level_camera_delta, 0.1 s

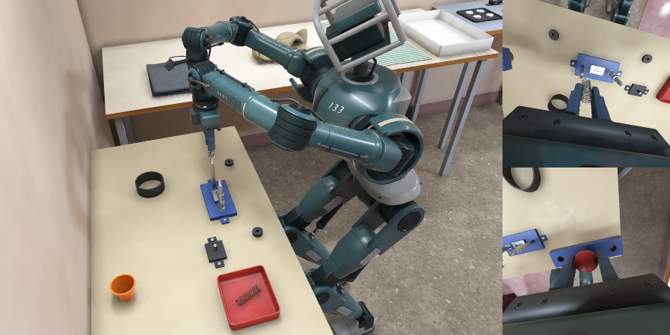R -164 695 1179, 1 100 1, -29 0 96, 38. L -124 703 971, 1 100 0, 28 0 -96, 18. Base. Camera 1691, -1 63 77, 100 1 0

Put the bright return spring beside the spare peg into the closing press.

R500499500500500500487 L499500510500500500489 B500500500
